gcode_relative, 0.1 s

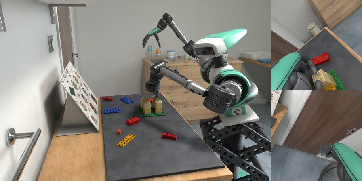R 541 -278 312, 0 -1 -100, 100 0 0, 96, tips 15 -12 123, 21 106 124, 4 106 125, -13 107 122, -28 104 102. L 474 181 85, 0 -2 -100, -31 95 -2, 8, tips 18 -31 107, 18 -62 108, 7 -45 63, -10 -43 56, -22 -42 51. Base. Camera 391 1316 513, 16 -93 -32, -99 -17 -1

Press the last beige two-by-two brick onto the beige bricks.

T2 G91 G1 X0.4 Y-0.1 Z-1.2 A0.0 B0.0 C0.0 S0.0
